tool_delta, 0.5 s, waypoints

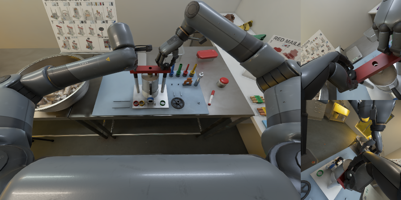R 85 383 450, 1 100 0, -96 1 -28, 34, tips 17 21 123, 26 72 125, 6 72 124, -13 40 67. L -82 383 448, 2 100 -1, 9 -1 -100, 35, tips 17 -21 124, 26 -73 124, 6 -73 124, -13 -40 67. Base. Head 0 58. Camera 652, 0 85 52, 100 0 0

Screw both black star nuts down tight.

R500500500500501516491t500506499i499494500m500494499r500500499 L500499500500498517495t500499500i500508500m500501500r500500500 B500500500 E497496
